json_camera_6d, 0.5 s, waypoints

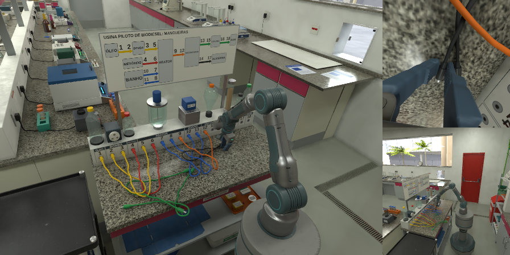R 206 120 1556, -7 71 70, -41 -66 63, 16. Base. Camera 962, 4 -83 -55
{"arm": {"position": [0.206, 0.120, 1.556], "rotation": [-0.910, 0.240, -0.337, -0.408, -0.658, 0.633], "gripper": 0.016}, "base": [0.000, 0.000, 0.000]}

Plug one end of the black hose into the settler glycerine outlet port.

{"arm": {"position": [0.220, 0.083, 1.546], "rotation": [-0.773, 0.374, -0.512, -0.627, -0.574, 0.527], "gripper": 0.000}, "base": [0.000, 0.000, 0.000]}
